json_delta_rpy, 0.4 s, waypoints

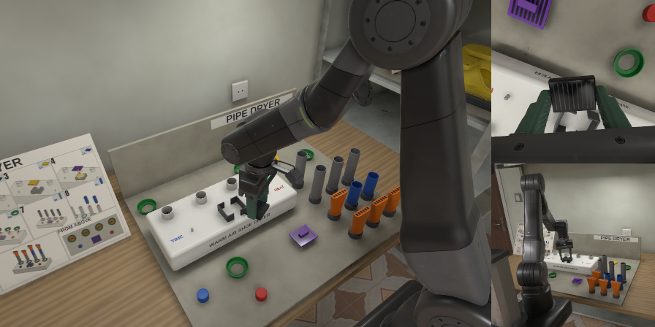R 492 74 144, 0 0 -100, -47 88 0, 53. Base. Camera 44 415 743, 64 -43 -63, -56 -83 0

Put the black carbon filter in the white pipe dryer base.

{"arm": {"position": {"x": 46.3, "y": 23.3, "z": 6.2}, "rotation": {"roll": 0.0, "pitch": 0.1, "yaw": -16.5}, "grip": 0.44}, "base": {"forward": 0.1, "left": -0.3, "turn_left": 0.0}}
